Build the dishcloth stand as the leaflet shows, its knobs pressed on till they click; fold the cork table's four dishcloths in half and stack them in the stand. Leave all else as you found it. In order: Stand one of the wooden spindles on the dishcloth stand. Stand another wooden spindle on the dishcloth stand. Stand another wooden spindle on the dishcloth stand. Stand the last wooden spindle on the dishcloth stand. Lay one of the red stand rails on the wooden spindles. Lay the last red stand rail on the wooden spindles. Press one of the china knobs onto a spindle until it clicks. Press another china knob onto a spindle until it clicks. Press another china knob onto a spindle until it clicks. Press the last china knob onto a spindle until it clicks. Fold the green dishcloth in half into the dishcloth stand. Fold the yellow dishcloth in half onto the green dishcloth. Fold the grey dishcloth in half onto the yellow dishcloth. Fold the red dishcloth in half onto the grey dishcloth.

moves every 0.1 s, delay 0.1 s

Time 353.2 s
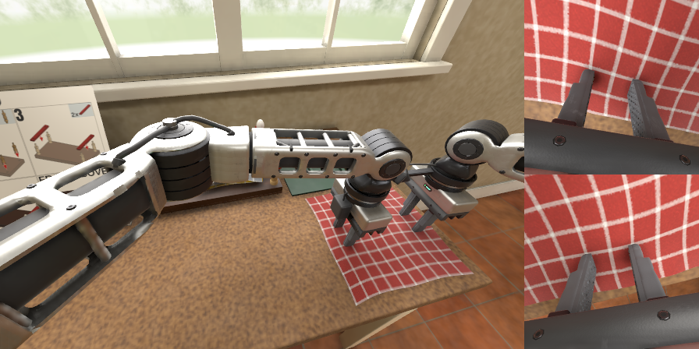C543 R585603319500600501486500599037e623540257 L543603310501600500521500402036e472542300 E502542

hold
R499502499
L499503500500500500500
hold
hold
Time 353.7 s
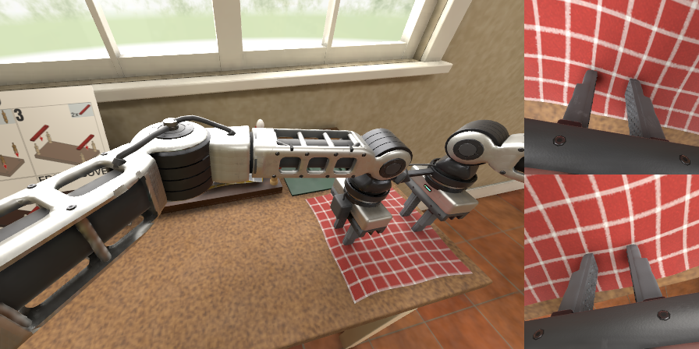C543 R585603318500600500486500599031e623540257 L543603310500600500521500402031e472542300 E502542

R499502500499499500492 L499503500500500500493
hold
R499502500500500501500 L498503500
R499502500500500501503
R499502500500500500500
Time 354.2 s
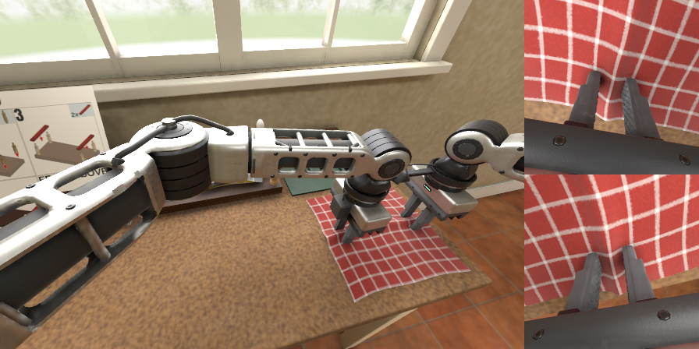C543 R585603318500600500485500599024e623540258 L543603310501600501521500402024e471542300 E502542

R499502500500500500493 L498503500499500501494
R499502500500500500490
hold
R499502500500500500504
R499502500500500500495 L498503499500500501492
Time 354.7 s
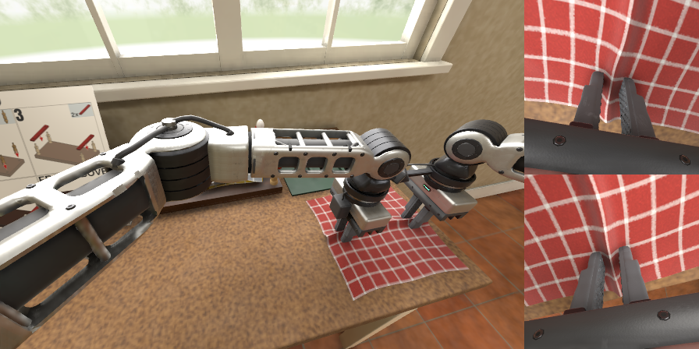C543 R585603318500600500485500599016e623540258 L543603310501600500521500402018e472542300 E502542

hold
hold
hold
R499502499500500501494 L498503500499499500495
R499502499500500501494 L498503500499499500495
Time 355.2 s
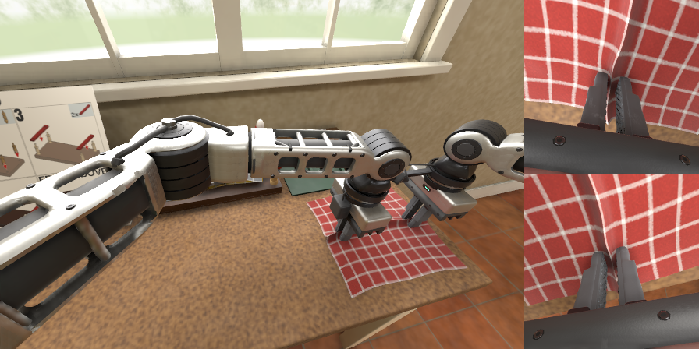C543 R584603318500600501485499599002e623540258 L543603310501600500522500402003e471542300 E502542

R499502500499500500495 L498503500500500501500
hold
hold
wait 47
R499497500500499500500 L498497500
R499490500 L498491500
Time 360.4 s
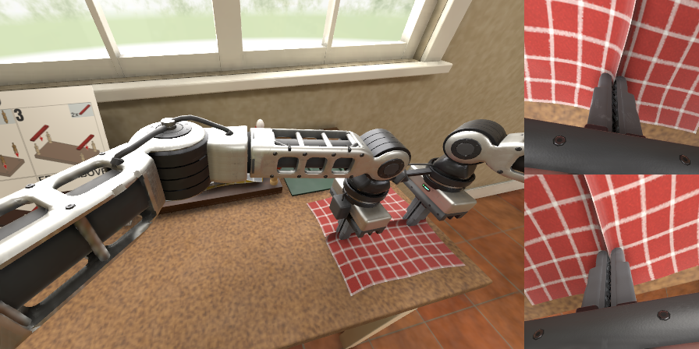C543 R584603318500600500485500599002e622540258 L543603310500600500522500402003e471542300 E502542

R501481500500498500500 L500482500
R501475500500498500500 L501475500
R500469501500498500500 L500468500
R499464502500497500500 L499464500
R497463501500497500500 L497463499
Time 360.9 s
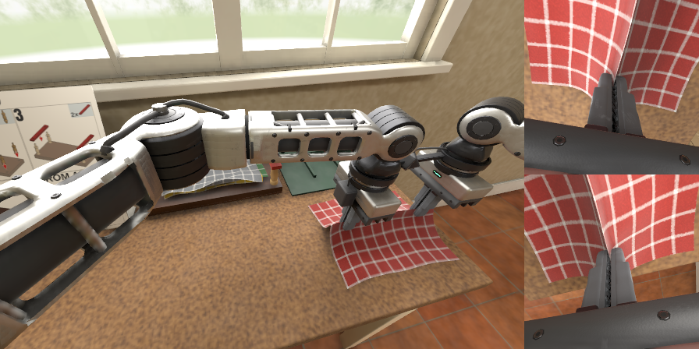C543 R584590319500600500482500598002e623536258 L543590310500600500522500402003e471535300 E502542

R493465500500498500500 L493465499
R485469500501499500500 L485469499501500501500e486481504
R477473499502499501500 L477472500502500501500
R472476499503499501500 L472475499503500501500
R470478499503500500500 L469478498503500501500
